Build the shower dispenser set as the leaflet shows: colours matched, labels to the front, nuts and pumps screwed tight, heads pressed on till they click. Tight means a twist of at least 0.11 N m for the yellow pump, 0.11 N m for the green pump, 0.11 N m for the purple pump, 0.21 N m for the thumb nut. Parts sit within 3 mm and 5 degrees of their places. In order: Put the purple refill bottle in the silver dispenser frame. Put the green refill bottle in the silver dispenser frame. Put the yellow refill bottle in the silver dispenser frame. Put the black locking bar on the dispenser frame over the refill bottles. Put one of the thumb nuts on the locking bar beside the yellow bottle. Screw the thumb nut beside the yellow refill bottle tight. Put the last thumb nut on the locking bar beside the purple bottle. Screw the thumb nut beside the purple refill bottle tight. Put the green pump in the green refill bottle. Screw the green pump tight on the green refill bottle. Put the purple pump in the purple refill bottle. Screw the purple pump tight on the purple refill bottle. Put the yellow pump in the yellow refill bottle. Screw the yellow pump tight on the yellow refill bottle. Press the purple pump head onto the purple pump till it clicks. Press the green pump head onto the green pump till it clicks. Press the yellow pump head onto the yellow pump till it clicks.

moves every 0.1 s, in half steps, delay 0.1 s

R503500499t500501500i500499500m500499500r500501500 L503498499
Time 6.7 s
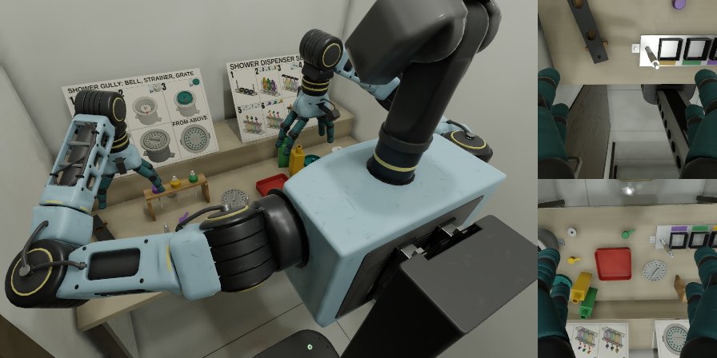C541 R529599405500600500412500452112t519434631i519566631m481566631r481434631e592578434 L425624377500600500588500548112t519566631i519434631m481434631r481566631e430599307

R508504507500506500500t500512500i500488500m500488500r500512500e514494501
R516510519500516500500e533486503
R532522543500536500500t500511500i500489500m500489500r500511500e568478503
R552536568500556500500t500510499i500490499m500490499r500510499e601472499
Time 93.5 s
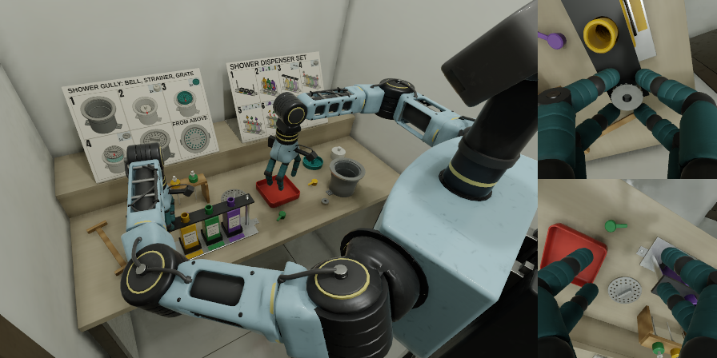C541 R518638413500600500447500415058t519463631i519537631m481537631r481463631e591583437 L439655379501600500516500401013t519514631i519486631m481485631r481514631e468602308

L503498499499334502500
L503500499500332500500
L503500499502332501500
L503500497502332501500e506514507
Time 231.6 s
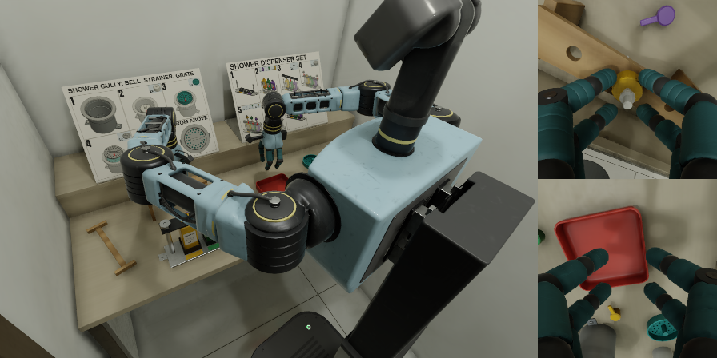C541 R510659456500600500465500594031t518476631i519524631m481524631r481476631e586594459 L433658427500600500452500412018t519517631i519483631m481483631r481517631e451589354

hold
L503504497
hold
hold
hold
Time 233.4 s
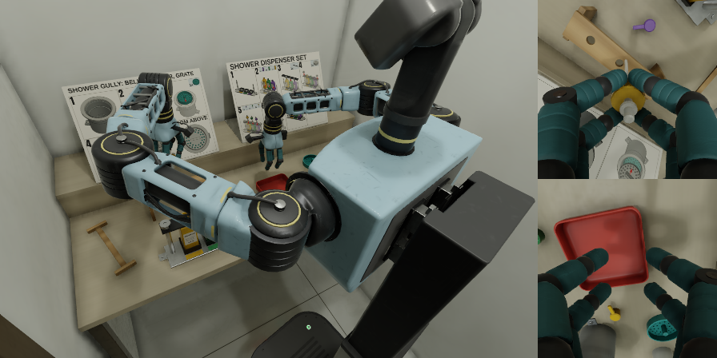C541 R510659456500600500465500594031t518476631i519524631m481524631r481476631e586594459 L435633423500600501465501406000t519508630i519492630m481492629r481509630e445576343

L568450346498398499500e478482360
L567466354499402497500e489492371
L560488371497414497500e498500387
L545506402497434497500
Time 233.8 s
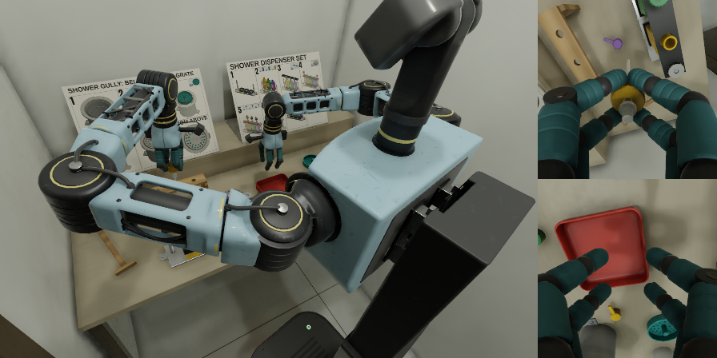C541 R510659456500600500465500594031t518476631i519524631m481524631r481476631e586594459 L445622399498600501519502402000t520508629i519492630m481492629r481508629e441573322

L532522435497456497500
L519522462
L511516483499488497500
Lt499497499i500506497m500505498r500496498
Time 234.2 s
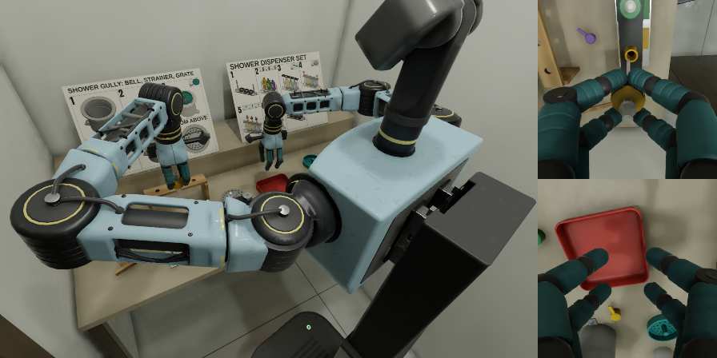C541 R510659456500600500465500594031t518476631i519524631m481524631r481476631e586594459 L450624386499600501546501411000t520508629i519492630m481492629r481508629e441574310

hold
L503500497
L503500497498500499500
hold
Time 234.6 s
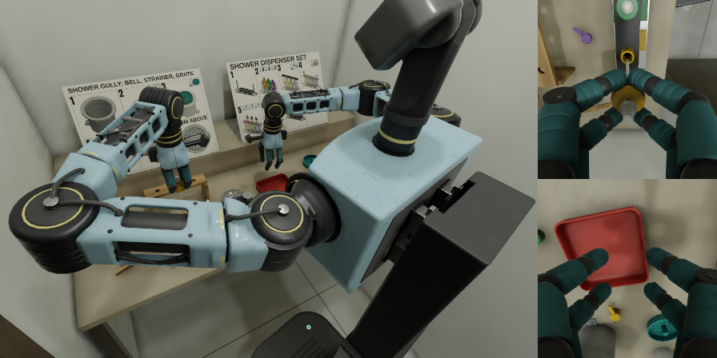C541 R510659456500600500465500594031t518476631i519524631m481524631r481476631e586594459 L450625386500600500548500412000t519508630i519492630m481492630r481509630e441574309

hold
L502508501
L502518501
L502540501
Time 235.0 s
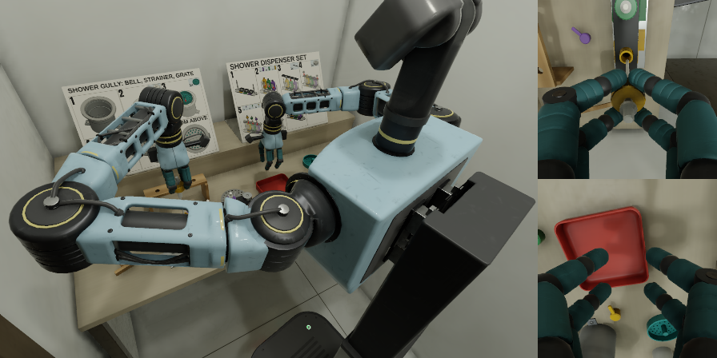C541 R510659456500600500465500594031t518476631i519524631m481524631r481476631e586594459 L450625385500600499548499412000t519508630i519492630m481492630r481509630e441574310

L503560499
L503578499
L503590499
L503590499t499495498i500508497m500507497r500493497
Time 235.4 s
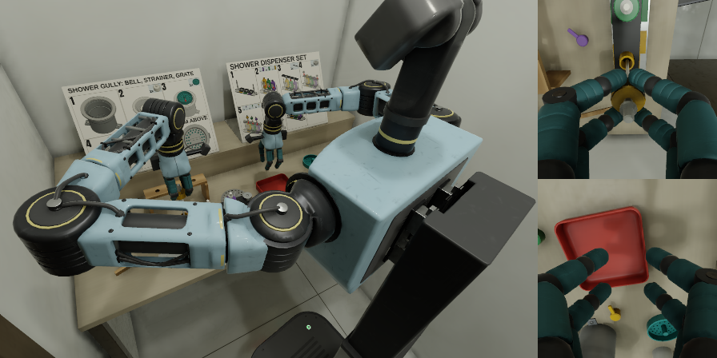C541 R510659456500600500465500594031t518476631i519524631m481524631r481476631e586594459 L450633386500600499548499412001t519508630i519492630m481492630r481509630e441577310

L503584499t499494497i500509496m500508496r500491496
L503566499i500510496m500509496
L503548499e498508506
L503534499
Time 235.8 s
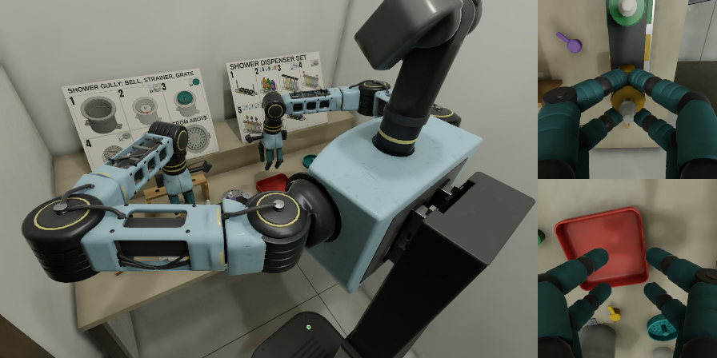C541 R510659456500600500465500594031t518476631i519524631m481524631r481476631e586594459 L450646386500600499548499412000t519508629i519492630m481492629r481509629e440581311

L503524499t499497499i500506497m500505498r500495498
L503520499
L503516499
Lr500495498
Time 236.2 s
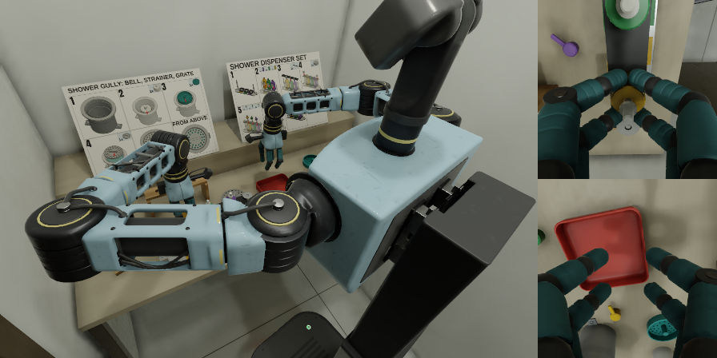C541 R510659456500600500465500594031t518476631i519524631m481524631r481476631e586594459 L450651386500600499548499412000t519509630i519492630m481492629r481509629e440582311

hold
hold
L503502499502544501500t500495498i500507497m500507497r500493497
L503502499502588501500t500494497i500509496m500508496r500492496
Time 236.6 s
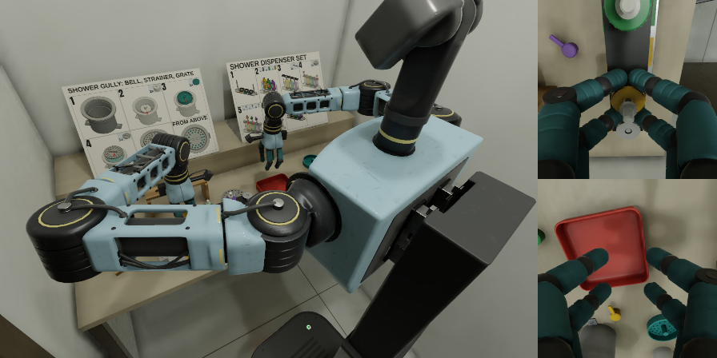C541 R510659456500600500465500594031t518476631i519524631m481524631r481476631e586594459 L450652386500600500548500412000t519509630i519492630m481492630r481509629e440582311

L503502499500626500500t500493498m500509496r500491496
L503502499500642500500t499494498i500510496e499496504
L503502499500648500500
L503502499500650500500
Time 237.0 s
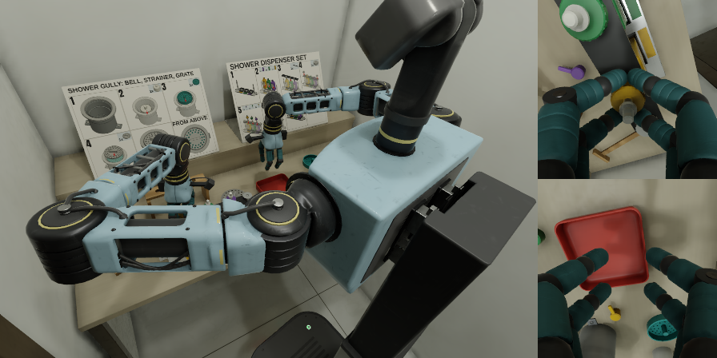C541 R510659456500600500465500594031t518476631i519524631m481524631r481476631e586594459 L450653386500600500497500400000t520507630i519492630m481493629r481509629e440583311

L501502498500652500500
L501502498500652500500
L501502498500652500500e499496504
L501502498499652502500
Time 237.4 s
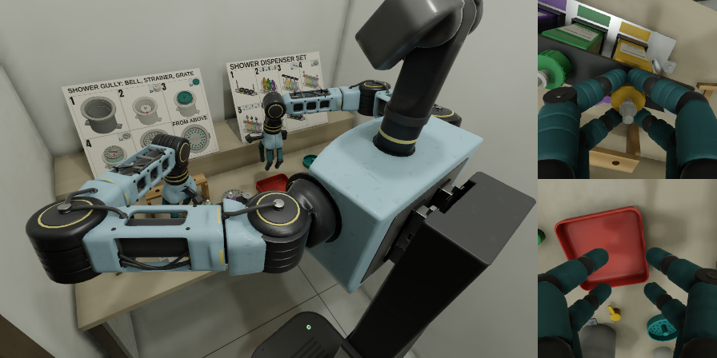C541 R510659456500600500465500594031t518476631i519524631m481524631r481476631e586594459 L450653386500600500426500432000t519507630i519492630m481493629r481509629e440582311

L501502498499652502500
L501502498500652500500
L503502499500652500500
L501502498500652500500e499496504
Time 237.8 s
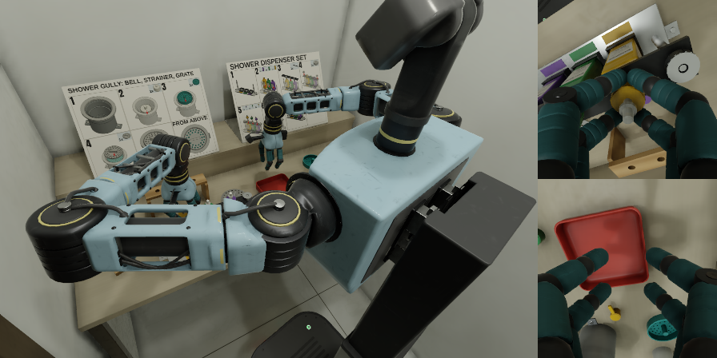C541 R510659456500600500465500594031t518476631i519524631m481524631r481476631e586594459 L450653386500600500400500506000t519507630i519492630m481493629r481509629e440582311

L501502498502652501500
L501502498502652501500
L503502499500652500500
L503502499500644500500e498498506
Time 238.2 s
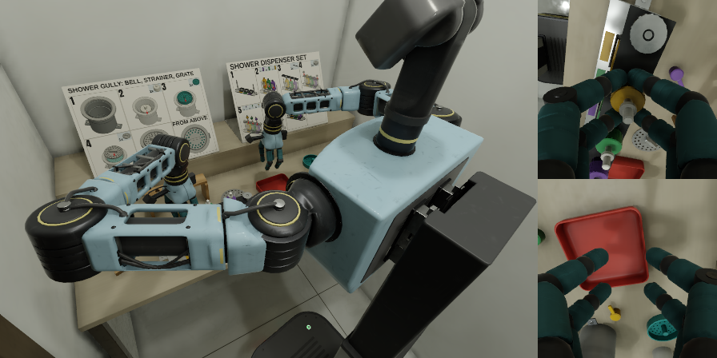C541 R510659456500600500465500594031t518476631i519524631m481524631r481476631e586594459 L450653386500600500435500576000t519507630i519492630m481493629r481509629e440582311

L502502501500606500500
L500500500500564500500
hold
hold
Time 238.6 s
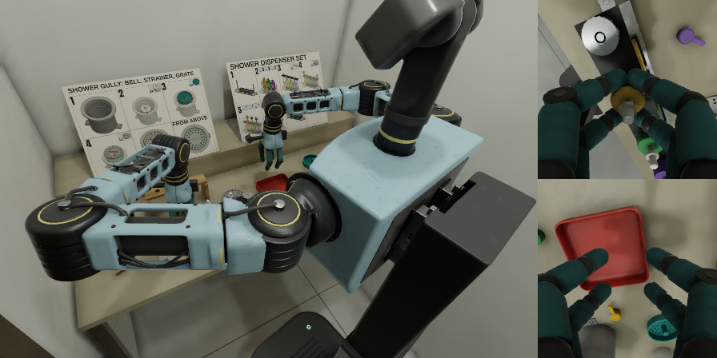C541 R510659456500600500465500594031t518476631i519524631m481524631r481476631e586594459 L450653386500600500491500600000t519507630i519492630m481493629r481509629e440581312

hold
hold
L503500499i500509496r500492497
Lt499498499i500505497m500504498r500496498
Lt499504501i500497500m500496501r500502501
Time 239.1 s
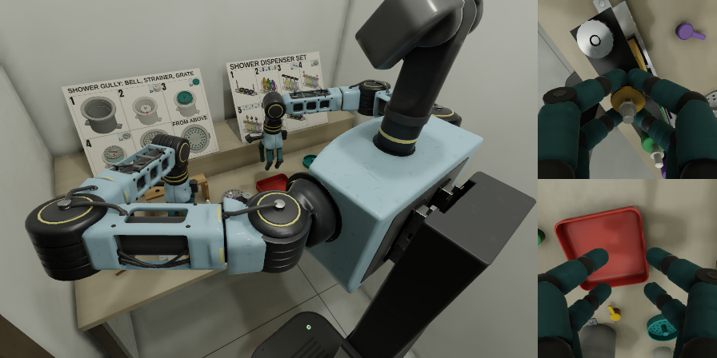C541 R510659456500600500465500594031t518476631i519524631m481524631r481476631e586594459 L450653386500600500496500600000t519507630i519492630m481493629r481509629e440581312

L503502499500492500500t499509502i500492502m500491502r500507502
L503502499500450500500t499509502i500492502m500491502r500508502
L503502499500404500500t500508501i500492502m500491502r500508502
L503500499500364500500t500503500m500495501e498500499
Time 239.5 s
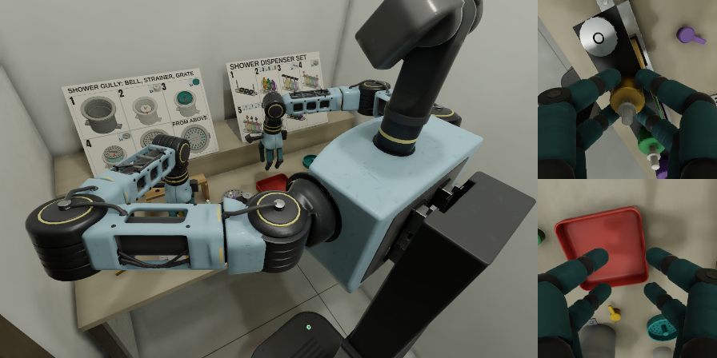C541 R510659456500600500465500594031t518476631i519524631m481524631r481476631e586594459 L450653386500600500484500599014t518516631i519486631m481486631r481515631e440581312

L503498499500346500500i500498500m500499500r500501500
L503498499500338500500t500499500
L503498499500336500500i500501500
L503500499500334500500i500501500e499500504
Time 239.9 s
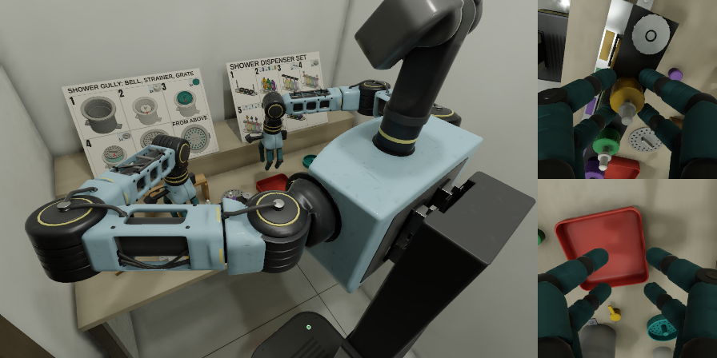C541 R510659456500600500465500594031t518476631i519524631m481524631r481476631e586594459 L450653386500600500418500557018t519517631i519483632m481483631r481517631e440582311

L501498498500334500500
L501498498500334500500
L503498499500334500500
L503500499500334500500e500504506
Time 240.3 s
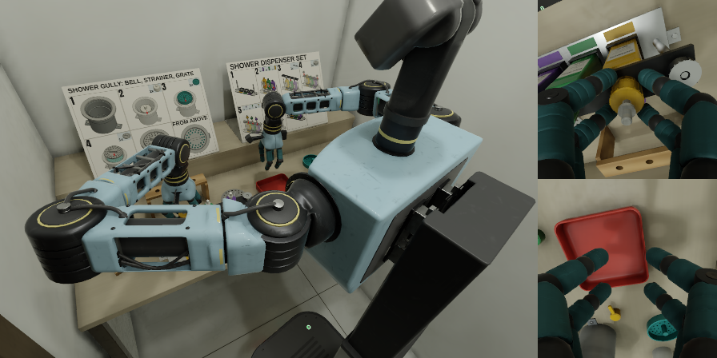C541 R510659456500600500465500594031t518476631i519524631m481524631r481476631e586594459 L450653386500600501404500473017t519517631i519483632m481483631r481517631e440582311

L503500499500334500500
L503500499500334500500
L503500499500334500500e499498508
L503498499500334500500
